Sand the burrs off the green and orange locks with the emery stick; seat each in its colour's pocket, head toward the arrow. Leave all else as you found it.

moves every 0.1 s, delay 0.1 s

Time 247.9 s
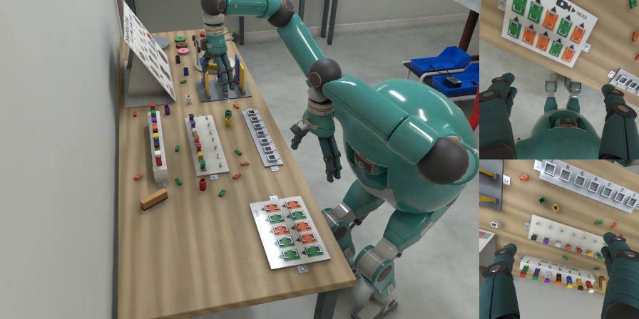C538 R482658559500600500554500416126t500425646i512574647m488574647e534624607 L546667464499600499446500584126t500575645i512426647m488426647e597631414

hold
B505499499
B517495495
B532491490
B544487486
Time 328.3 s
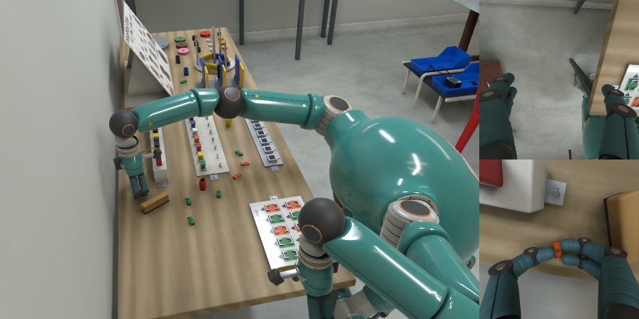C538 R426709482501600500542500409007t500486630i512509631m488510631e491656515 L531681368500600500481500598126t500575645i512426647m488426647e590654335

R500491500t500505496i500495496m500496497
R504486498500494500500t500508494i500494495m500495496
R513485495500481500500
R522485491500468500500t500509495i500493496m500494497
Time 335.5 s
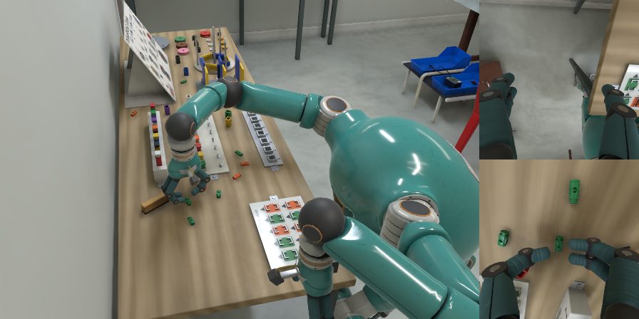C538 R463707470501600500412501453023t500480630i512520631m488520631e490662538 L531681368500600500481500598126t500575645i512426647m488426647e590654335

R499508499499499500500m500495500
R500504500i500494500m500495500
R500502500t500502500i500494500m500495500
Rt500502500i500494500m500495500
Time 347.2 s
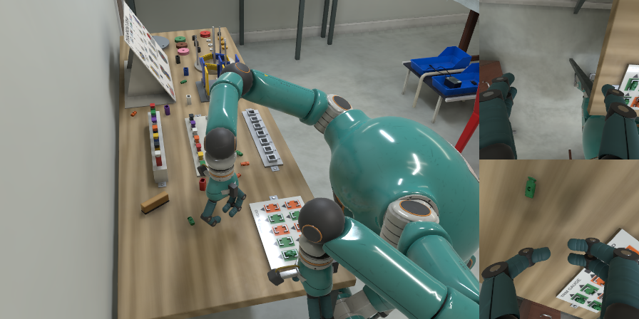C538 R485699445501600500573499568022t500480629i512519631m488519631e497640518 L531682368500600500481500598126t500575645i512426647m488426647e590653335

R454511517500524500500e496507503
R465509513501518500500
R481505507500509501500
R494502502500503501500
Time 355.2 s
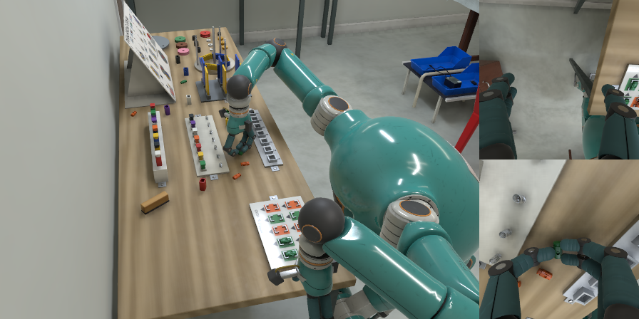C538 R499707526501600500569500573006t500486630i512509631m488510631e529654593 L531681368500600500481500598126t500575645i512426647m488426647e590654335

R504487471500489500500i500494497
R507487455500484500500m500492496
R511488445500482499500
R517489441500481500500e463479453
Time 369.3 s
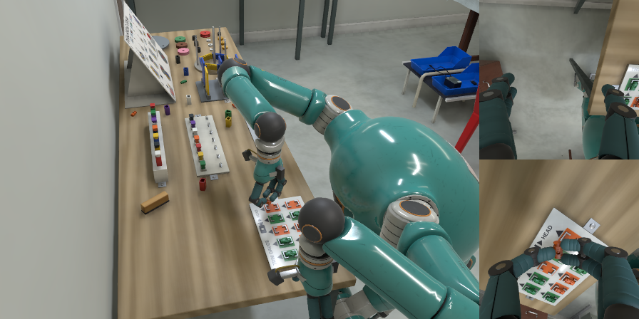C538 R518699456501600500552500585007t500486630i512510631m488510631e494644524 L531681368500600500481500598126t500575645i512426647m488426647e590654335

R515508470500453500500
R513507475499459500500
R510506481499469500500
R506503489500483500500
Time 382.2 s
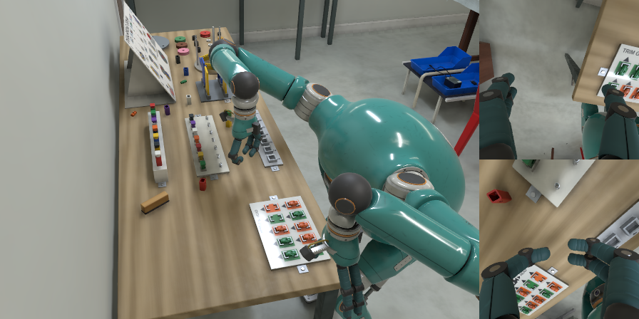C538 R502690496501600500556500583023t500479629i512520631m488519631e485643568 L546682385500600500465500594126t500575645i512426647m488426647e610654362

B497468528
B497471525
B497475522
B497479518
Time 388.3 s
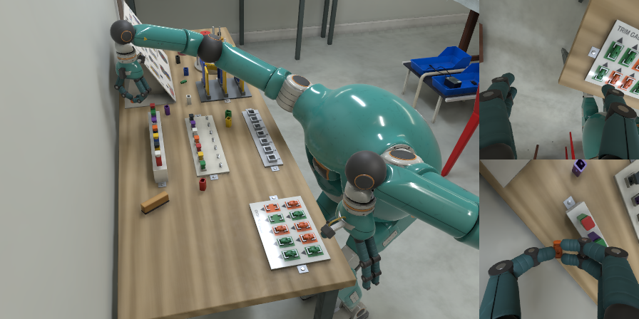C538 R417679559500600501593500464006t500486630i512510631m488510631e476649594 L555682399500600500453500588126t500575645i512426647m488426647e622654385

R547501455499486499500
R548503456499474499500
R548504456500468499500e501496498
R548505456500466499500
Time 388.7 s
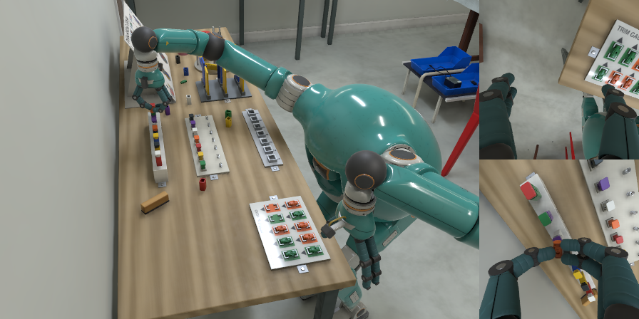C538 R434679542500600500598500482006t500486630i512510631m488510631e477649596 L555681399500600500453500588126t500575645i512426647m488426647e622654385

R548505455499465499500
R548507455499465499500
R548508456500466499500
R548508456500466499500e492494471
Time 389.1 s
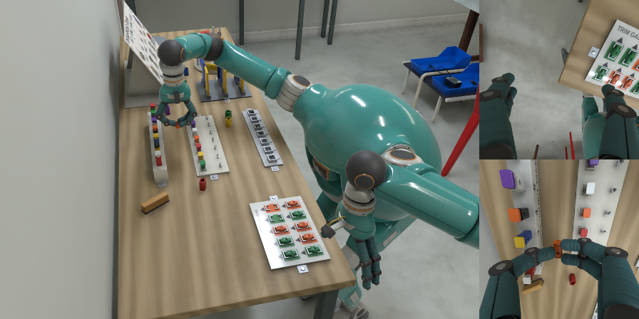C538 R455681523499600500595501532006t500486630i512510631m488510631e475647590 L555681399500600500453500588126t500575645i512426647m488426647e622654385

R547509457500466499500e492495468
R547510457500467499500e492497464
R547512457500467499500e493498458
R546512457499467499500e495499455
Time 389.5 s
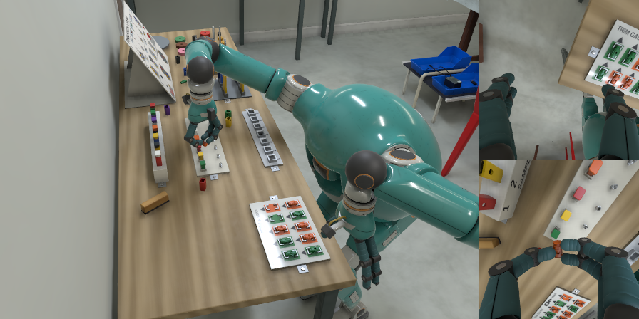C538 R475685505499600501567500574006t500486630i512510631m488510631e471645576 L555682399500600500453500588126t500575645i512426647m488426647e622654385

R546513458499467499500e497501452
R546514458500467499500e500503448
R545516458500467499500e504504445
R544517459499468500500
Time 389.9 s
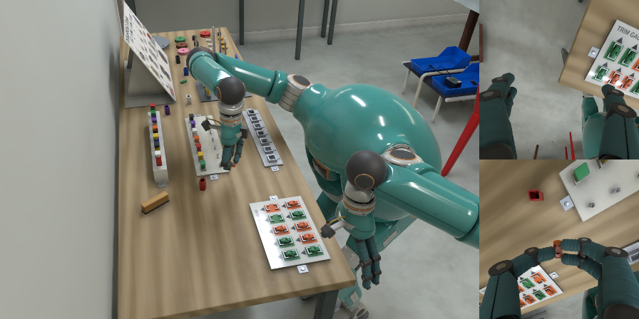C538 R495691487500600501524499597006t500486630i512510631m488510631e470645554 L555681399500600500453500588126t500575645i512426647m488426647e622654385

R544518460499473500500
R542520462500480499500
R534520469500489499500
R526517477
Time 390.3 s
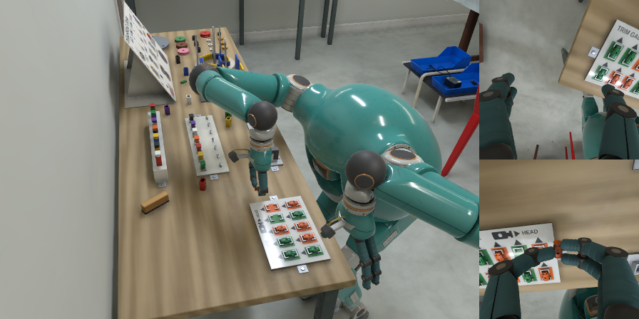C538 R514699469500600501484499599006t500486630i512510631m488510631e475649531 L555682399500600500453500588126t500575645i512426647m488426647e622654385

R514509488499500500500
hold
R500500500
hold
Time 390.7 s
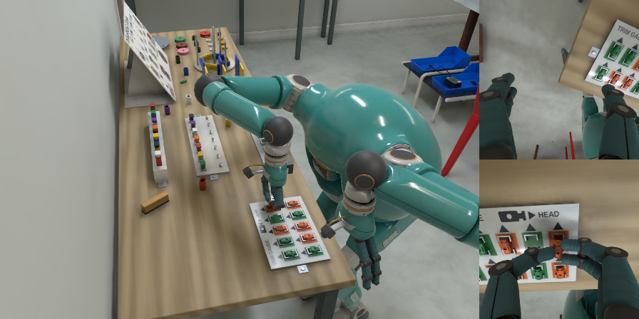C538 R521703463500600501481500598006t500486630i512510631m488510631e478650523 L555682399500600500453500588126t500575645i512426647m488426647e622654385

hold
R498502500
R497504500499500499500
R497506501
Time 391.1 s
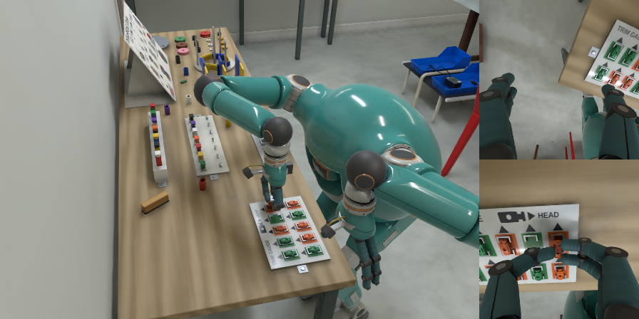C538 R521704463500600500481500598006t500486630i512510631m488510631e478651523 L555681399500600500453500588126t500575645i512426647m488426647e622654385

R499506501t500507496i500496498m500495497
R500504500t500502499i500498500m500498499
R500503500t500499500i500501500m500501500
Rt500497500i500502500m500502500
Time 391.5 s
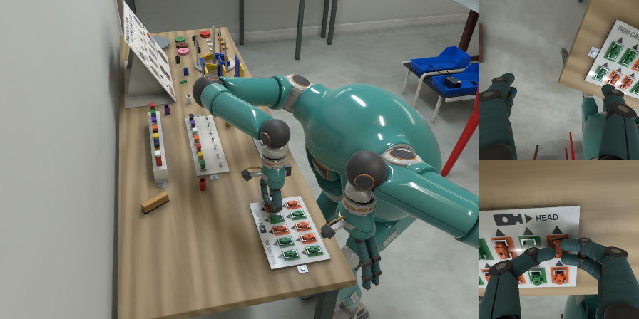C538 R520706463501600499481501598006t500486630i512510631m488510631e477652524 L555681399500600500453500588126t500575645i512426647m488426647e622654385

R500501500t500496500i500504500m500504500
Rt500498500i500504500m500505500
hold
R500499500
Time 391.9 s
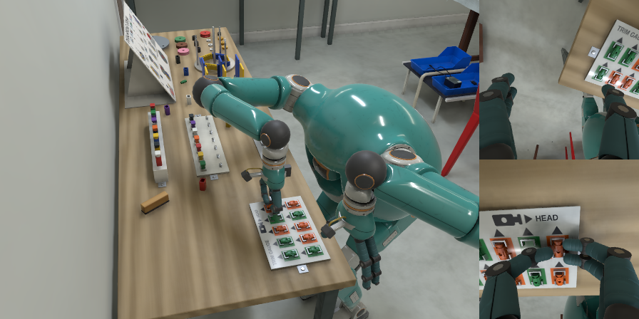C538 R520706463501600499481501598014t500483630i512514631m488514631e477653524 L555681399500600500453500588126t500575645i512426647m488426647e622654385

R500493500
R499487502t500497500i500504500m500503500
R492485513500499500500t500495500i500506500m500505500
R484485526500497500500e490491528
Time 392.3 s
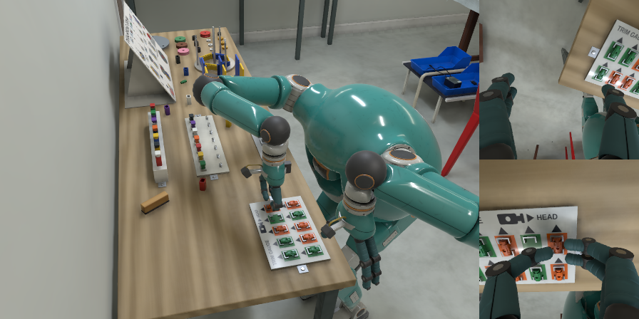C538 R520703464501600499480501598017t500482630i512516631m488516631e477651524 L555682399500600500453500588126t500575645i512426647m488426647e622654385

R475484541500495500500
R470484551501494500500
R467486556501494500500
R466489558501494500500m500500499
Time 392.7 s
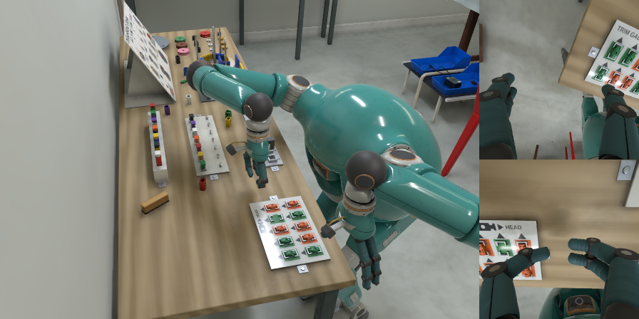C538 R509696482501600499473501596024t500479630i512520631m488520631e471649542 L555681399500600500453500588126t500575645i512426647m488426647e622654385

R465492559501493500500e495505570
R465494559501493500500e502505572
R466495559501493500500e509506571
R467496560501494501500e516507570
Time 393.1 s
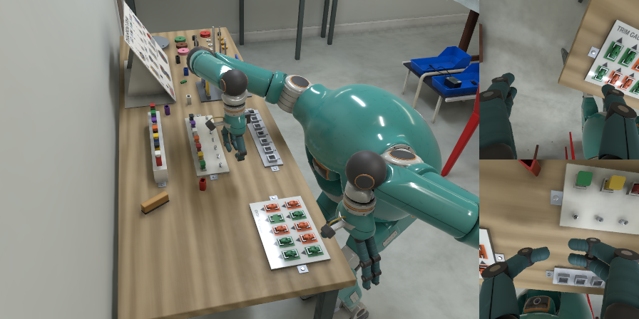C538 R494693508501600499464501593024t500478630i512520631m488520630e468651572 L555681399500600500453500588126t500575645i512426647m488426647e622654385

R467497560501494501500e524506569
R467498561501493500500
R469498562501493500500
R470498562501493500500
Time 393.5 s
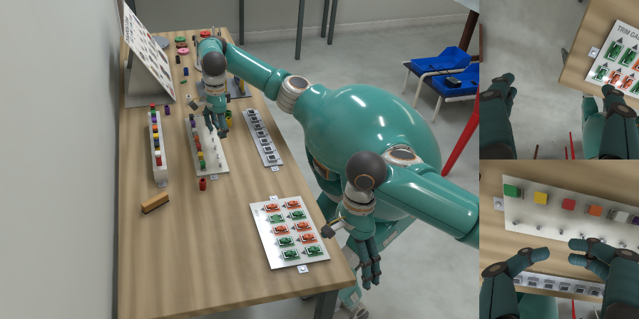C538 R480692534501600499455501589024t500478630i512520631m488520630e478654602 L555682399500600500453500588126t500575645i512426647m488426647e622654385

R471498562501493500500
R471499563501493501500
R473500564502494501500
R474500564502494500500e537500525
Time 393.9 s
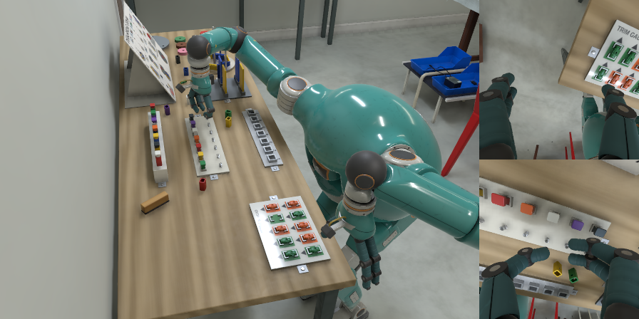C538 R468691561501600499446501584024t500478630i512520631m488520630e497654623 L555681399500600500453500588126t500575645i512426647m488426647e622654385

R476500564501496500500e532501519
R477500564e528501515
R478500565e524500511
R480500566e519500508
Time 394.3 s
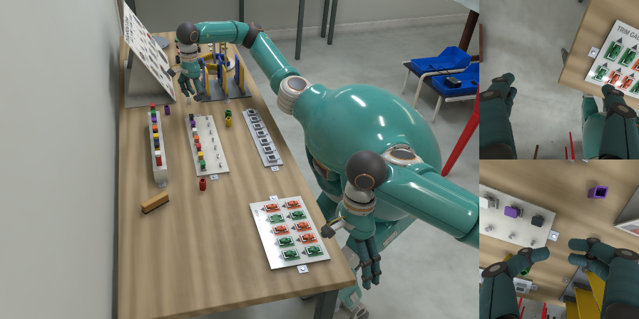C538 R458691588501600499443501582024t500478630i512520631m488520630e511654632 L555681399500600500453500588126t500575645i512426647m488426647e622654385

R482500566e514500506
R483500566501500500500e510501504
R485503566e503499501
R486506566
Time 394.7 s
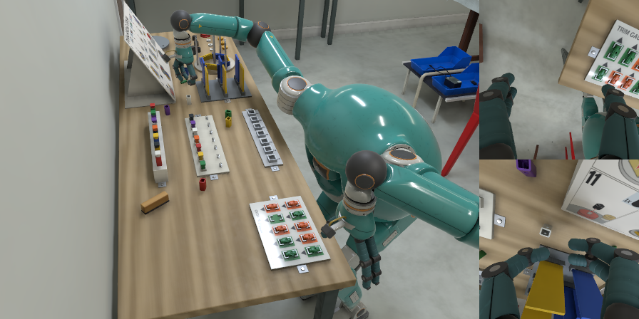C538 R450691617501600499443501582024t500478630i512520631m488520630e518654635 L555682399500600500453500588126t500575645i512426647m488426647e622654385

R486512563
R487518558e491504498
R489522544501499500500
R492521528
